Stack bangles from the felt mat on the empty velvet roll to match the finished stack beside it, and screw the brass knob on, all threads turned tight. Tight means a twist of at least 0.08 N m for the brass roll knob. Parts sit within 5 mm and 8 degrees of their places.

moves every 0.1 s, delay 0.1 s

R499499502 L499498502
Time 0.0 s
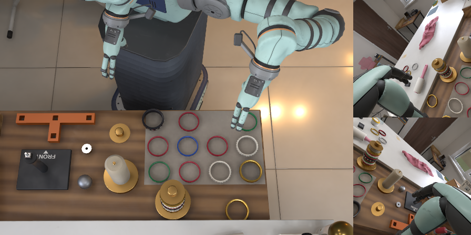C568 R458743392500600500462500407081t513490603i518589604m503590605e393688422 L537723348500600500538500592081t513510603i518411604m503411605e593722406

R499495502e502492504 L500495502
R500488502499500500500e505475513 L500487503499500500500e501487505
R501479503e508463518 L500479504e502477507
R500473504e508461519 L500473505e501470507
R499473503e506464517 L500473503e501468507
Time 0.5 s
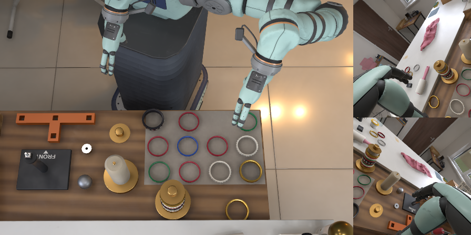C568 R458737392500600499462499407081t513490603i518589604m503590605e395678427 L537716349500600499538501592081t513510603i518411604m503411605e594717407

R499477501e506470513 L499478501e501471506
R499481499e506474509 L498481499e501474505
R498485499e506476507 L499484499e501477505
R498489499e506478505 L499488499500500500500e502481504
Re505488503 L499496501
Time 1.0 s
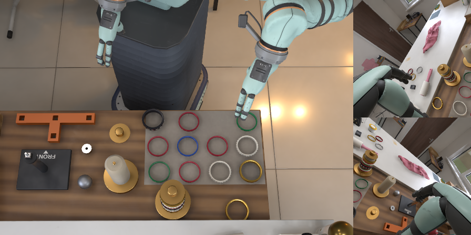C568 R458726392500600500462499407081t513490603i518589604m503590605e398661435 L537706348500600500538500592081t513510603i518411604m503411605e594700411

R500499502 L499499502500500500500
R499500502501500500500
hold
hold
B500501503
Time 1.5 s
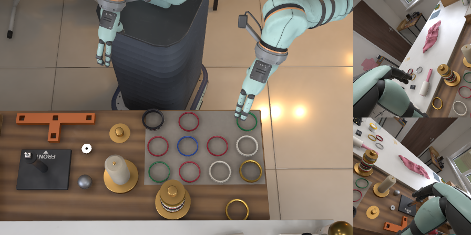C568 R457726392500600501462501407081t513490603i518589604m503590605e399658436 L536706348500600500538500592081t513510603i518411604m503411605e594698411

B502503513
B504506528
B506509543
B508512555
B509514563
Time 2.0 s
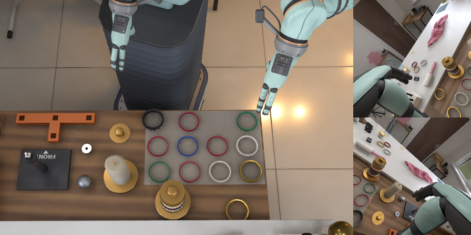C568 R471726387500600500474500403081t513490603i518589604m503590605e407658422 L554705353500600500526500597081t513510603i518411604m503411605e604699423

R501498501 B509514566
B509514566
B508513560
B506511550
B505508537
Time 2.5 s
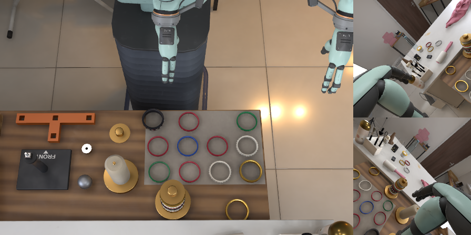C568 R498726381499600500497500400081t513490603i518589604m503590605e427658401 L587706368500600500503500600081t513510603i518411604m503411605e618699447

B503505523
hold
hold
hold
hold
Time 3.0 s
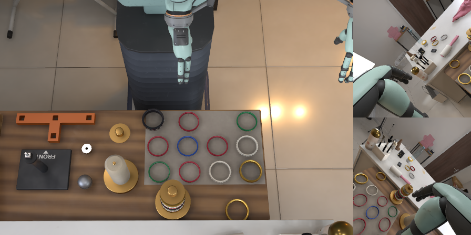C568 R502726381500600500501500400081t513490603i518589604m503590605e430658398 L591705371500600500499500600081t513510603i518411604m503411605e620698452

hold
hold
hold
hold
hold
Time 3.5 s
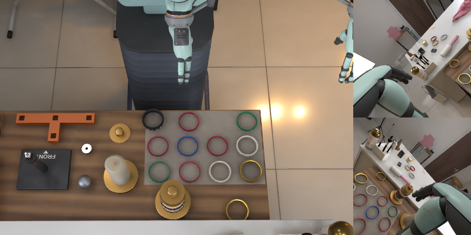C568 R502726381499600500501500400081t513490603i518589604m503590605e431658398 L592706371500600500499500600081t513510603i518411604m503411605e620699452

hold
R499500503502501498500
R501502506505502496500e498502498
R502503509509504493500e495502498
R503504513514506489500e491506495
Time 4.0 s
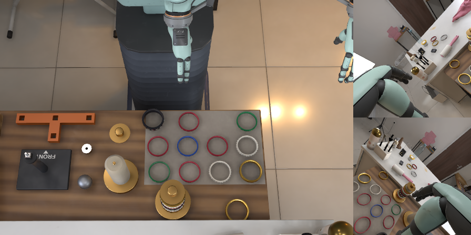C568 R503727382504600506499506400081t513490603i518589604m503590605e430658397 L592705371500600500499500600081t513510603i518411604m503411605e620698452

R505504518518508486500e488508494
R507502522522512483500e486509493
R510499525527515480500e483511492
R513492526532518477500e480513492
R515484526536523475500e477514493
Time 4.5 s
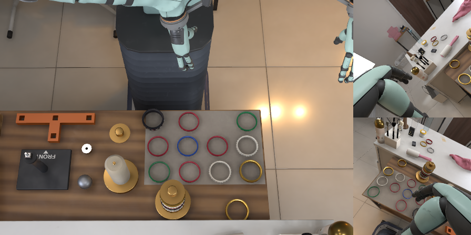C568 R509728394539583540486548414081t513490603i518589604m503590605e423662394 L592705371500600500499500600081t513510603i518411604m503411605e620698452

R516475522541527474500e475516493
R516465514545531473500e473518494
R514456503549535473500e471520495
R510450490554537473500e470521497
R503448474558539474500e469523498
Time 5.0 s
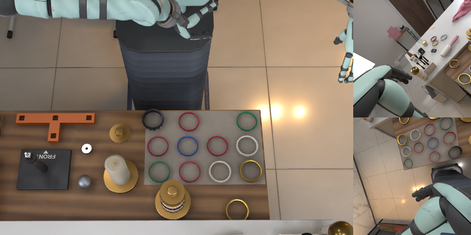C568 R520704400594500533500600500081t513490603i518589604m503590605e406673391 L592705371500600500499500600081t513510603i518411604m503411605e620699452

R493451458561541475500e469525500
R481459445563542475500e469525503
R469471434565542476500e468524506
R458485429565541476500e471522508
R448502431565541476500e472522510
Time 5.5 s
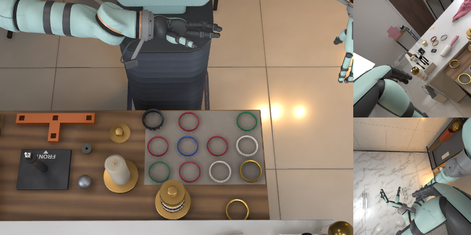C568 R508685364573479434568532566081t513490603i518589604m503590605e389684394 L592705371500600500499500600081t513510603i518411604m503411605e620699452

R441518438563541477500e473520512
R436533449560540479500e475517514
R434542462557539480500e477516515
R435547476553538482500e479515515
R439549490548536484500e483511515
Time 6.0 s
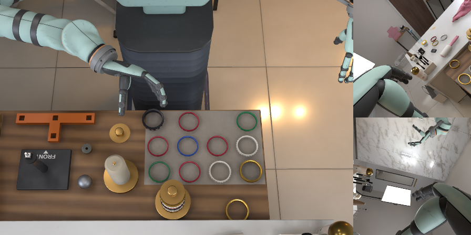C568 R475704339520550416592460498081t513490603i518589604m503590605e377692400 L592706371500600500499500600081t513510603i518411604m503411605e620699452

R444548502544534487500e484510515
R450545511540531490500e485508515
R457539516535528492500e487506514
R464532520530524494500e492504511
R470526521525521496500e492502511
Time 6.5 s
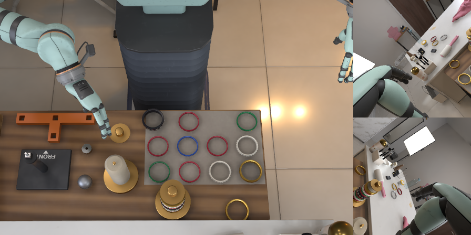C568 R447730344500595469558475423081t513490603i518589604m503590605e368697409 L592705371500600500499500600081t513510603i518411604m503411605e620699452

R476519519520517498500e493502509
R483514516515513499500e496503505
R488508512511509499500e499502502
R493504508506504500500
R497500504502501500500
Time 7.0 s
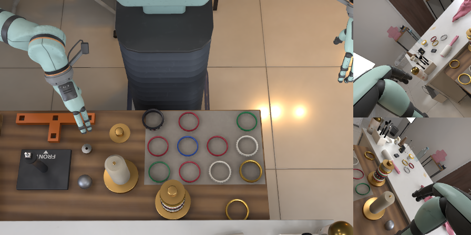C568 R437739353500600499535499407081t513490603i518589604m503590605e365699414 L591705371500600500499500600081t513510603i518411604m503411605e620698452

hold
hold
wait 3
R499498502
hold
hold
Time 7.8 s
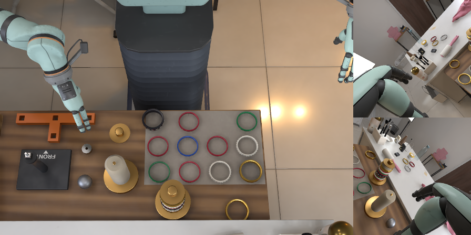C568 R437739353500600500535500406081t513490603i518589604m503590605e365698414 L592705371500600500499500600081t513510603i518411604m503411605e620699452

R500498501
hold
L499500501t500498501i500502501m500503500
L496509498499498502500t500492502i500505501
L493520495497496505500t500498501i500502501m500502500
L491533491496493508500m500501500
L488542488495491511500
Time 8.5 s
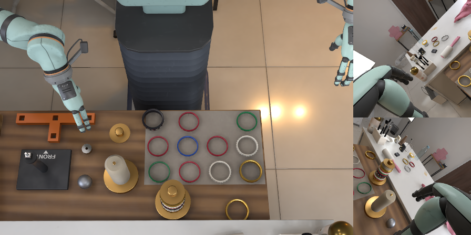C568 R437739353500600500535500406081t513490603i518589604m503590605e365698414 L589712369495600497494503600080t513506605i518414605m503413605e622704452

L486545487494491511500
L486546486494491511500
L486547486494491512500
L485547487494491511500e500534497
L485547487494491511500e498539495
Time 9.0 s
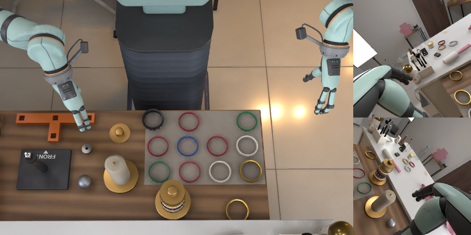C568 R437739353500600500535500406081t513490603i518589604m503590605e365698414 L582739360476596484476510597081t513508604i518413605m503413605e623720452

L486547486494491511500e495546495
L486546486494491511500e490552494
L486547487495490511500e484557495
L486547487495490511500
L485547487494491511500
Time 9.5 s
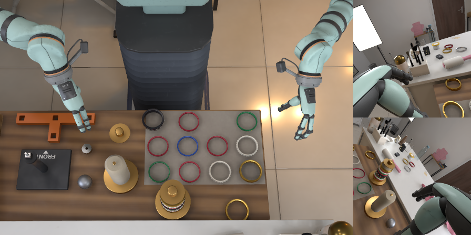C568 R437739353500600500535500406081t513490603i518589604m503590605e365698414 L573765352460587469457512589081t513508604i518413605m503413605e616749450

L485548487494491511500
L486548486494490511500
L486547486494490511500
L486545488495491510500
L489537491496493508500
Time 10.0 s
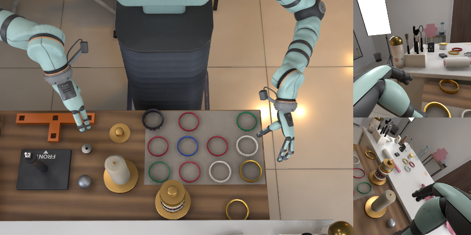C568 R437739353500600500535500406081t513490603i518589604m503590605e365698414 L564791343450572453440510579081t513508604i518413605m503413605e596776452

L493526494497494506500
L497513497
hold
L501500501
hold
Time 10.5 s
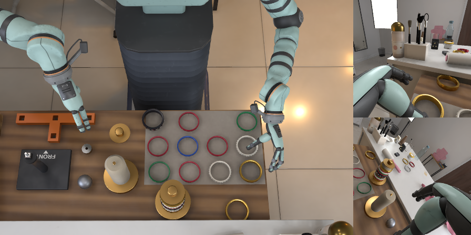C568 R437739353500600500535500406081t513490603i518589604m503590605e365698414 L562801340448567447434508575081t513508604i518413605m503413605e589781453

L499499500
L493503494499501499500
L487509488
L486517486499501499500
L488522488499501499500
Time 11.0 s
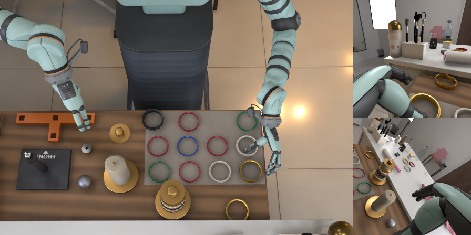C568 R437739353500600500535500406081t513490603i518589604m503590605e365698414 L558805336448567447435510576081t513508604i518413605m503413605e584783448

L493519494
L498513500
L500506502
hold
hold
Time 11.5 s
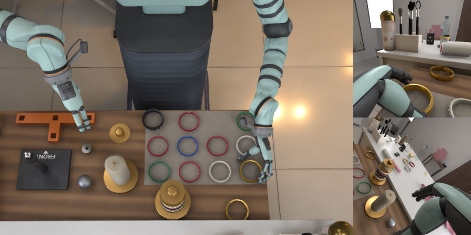C568 R437739353500600500535500406081t513490603i518589604m503590605e365698414 L555813334448567447436511576081t513508604i518413605m503413605e580785447

Lt500496500i500503500m500503500
Lt500494500i500505500m500505500
Lt500494500i500505500m500505500
Lt500495500i500505500m500505500
Lt500498500i500501500m500501500
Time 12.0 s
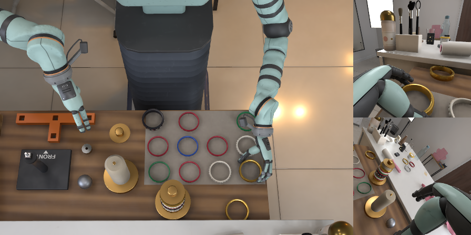C568 R437739353500600500535500406081t513490603i518589604m503590605e365698414 L555813334448567447436511576071t513502604i518419605m504418605e580785447

Lt500493501i500504501m500503500
Lt500488501i500507501m500504500
Lt500485501i500509501m500506500
Lt500487500
Li500505500m500509500
L500496501
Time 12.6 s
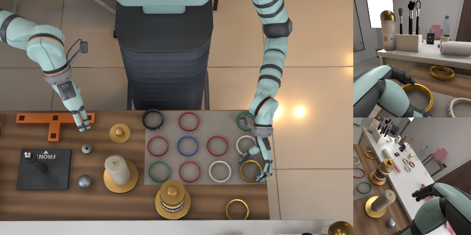C568 R437739353500600500535500406081t513490603i518589604m503590605e365698414 L555813334448567447436511576063t513497605i518426606m503418605e580785447

L500486501e508497498
L497475501499501500500i499504500
L483469502500502500500t499490500i499503500m501507500
L468467503500502500500t499491500i500502500m501506500
L457471504500503500500t499492500i500501500
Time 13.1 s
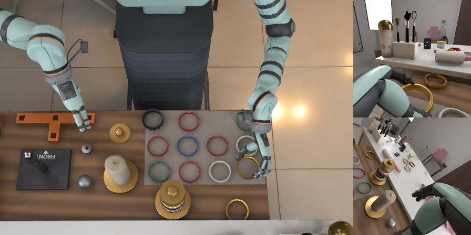C568 R437739353500600500535500406081t513490603i518589604m503590605e365698414 L548800334447567448437511577063t513498605i518426606m503418605e580785445

L452476505500504500500t500493500
L450478505500504500500t500494501i499500500m501505501e474507487
L451479504500504500500t500495501e473505486
L451478504499504501500t500496500i500499499m501504500e470505486
L451478505499504501500t500491500i500502500m500507500e471503485
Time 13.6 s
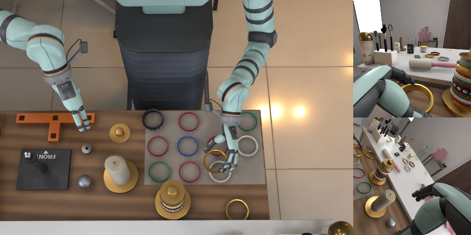C568 R437739353500600500535500406081t513490603i518589604m503590605e365698414 L520789336444567451443511581064t513498605i517426606m504418606e565789439

L451479505500504500500t500488500i500504500m500508500e481498478
L451478505500504500500e490492470
L452478505500504501500t500490500m500507500e493489466
L452479505500504501500t500491500i500502500m501506500e491485463
L452479505500504500500t500492500e488482462
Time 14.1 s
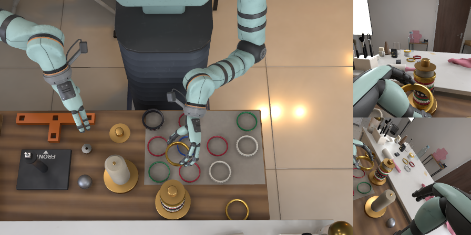C568 R437739353500600500535500406081t513490603i518589604m503590605e365698414 L492778339440567455448511585063t513498605i518426606m503418605e557785423

L451478505500504500500t500494500i500501500m501505500e485479461
L451480503500504500500t500496500i500499500m500504500e482475460
L451483499500505500500t500497500e479472461
L453488490500505500500t500498500i500498500e474473468
L457494482500504501500i500498500m500503500e470476476
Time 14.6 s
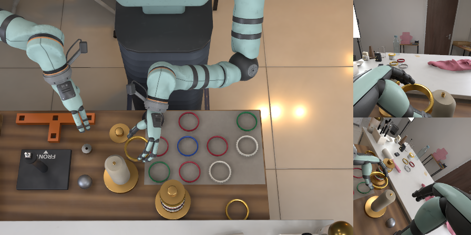C568 R437739353500600500535500406081t513490603i518589604m503590605e365698414 L465769337438567460455512589065t513499604i518425606m503418605e545771402

L467498481500503501500t500498500i500498500e475480483
L479501485500503501500e484486488
L490500492t500497501m500504500e492492494
Lt500495501i500501500e497497498
L502498501500500500500i500502500m501505500
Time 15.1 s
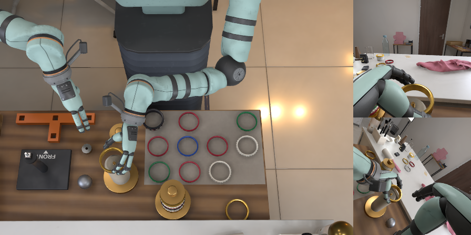C568 R437739353500600500535500406081t513490603i518589604m503590605e365698414 L453769330436567462458511590066t512500604i518423606m503418605e537765397

Lt501490500i500504500m501506500
L501499501t501486500i500507500m501507500
Lm500508500
Lt500490500i500503500m500507500
L502498502t500493500i500501500m500505500
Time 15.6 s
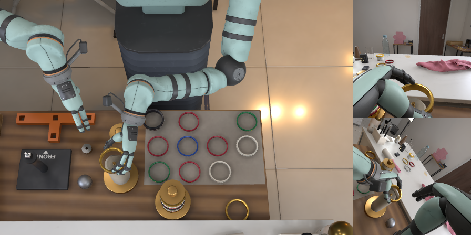C568 R437739353500600500535500406081t513490603i518589604m503590605e365698414 L454770330436567462458511590063t513498605i518426606m503418605e537765397

L502497502t499495500i499500500
Lt499496500i500499500m500504500
Lt499497500i500498500
Lt500498500
hold
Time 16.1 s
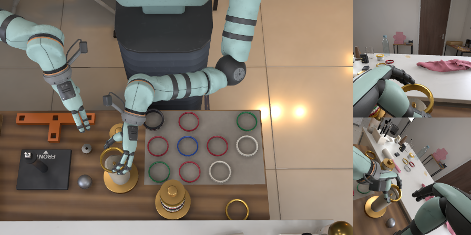C568 R437739353500600500535500406081t513490603i518589604m503590605e365698414 L454769331436567462458511590065t513499604i518425606m503418605e537765397

L501502501501500499500t500498500i500498499m501503500
L501508499502500498500
L501514499502500498500
L501517500i500499500m500503500
L501523501500500499500t500498500e502503502
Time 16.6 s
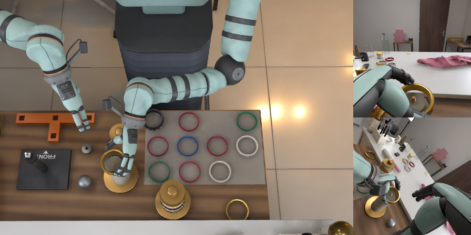C568 R437739353500600500535500406081t513490603i518589604m503590605e365698414 L454776330438569464458510590067t513500604i518423605m504418605e537766398

L501530501e503504503
L501537501e501506505
L501542501e499507507
L501542501e497507507
L501540502e495505506
